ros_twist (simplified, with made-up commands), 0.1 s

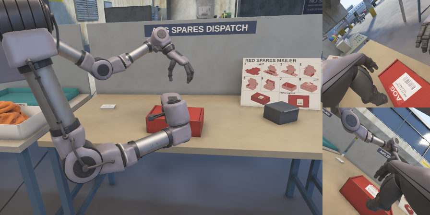R 479 -69 159, 29 57 -77, 34 69 64, 62, tips 15 8 124, 24 85 125, 5 85 125, -14 85 122, -36 86 109. L 647 72 239, -1 2 -100, -61 79 2, 73, tips 15 -3 125, 25 -91 126, 5 -91 125, -15 -91 122, -37 -91 108. Base. Camera 26 -810 520, 47 80 -37, 86 -52 -4

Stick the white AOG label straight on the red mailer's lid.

finished: true
